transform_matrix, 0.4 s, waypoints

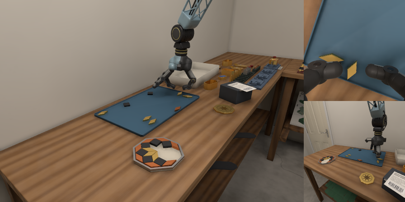R 694 -317 54, 3 0 -100, 100 5 3, 35, tips 0 -31 158, 30 123 159, 0 28 160, -30 124 157. Camera 515 715 445, 28 -87 -41, -96 -30 -2
matrix: -0.051 0.998 0.030 0.694 0.999 0.051 0.004 -0.317 0.003 0.030 -1.000 0.054; gripper: 0.035; thumb: 0.000 -0.031 0.158; index: 0.030 0.123 0.159; middle: 0.000 0.028 0.160; ring: -0.030 0.124 0.157

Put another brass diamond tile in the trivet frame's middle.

matrix: -0.025 0.999 0.034 0.696 1.000 0.025 -0.001 -0.354 -0.002 0.034 -0.999 0.040; index: 0.030 0.125 0.157
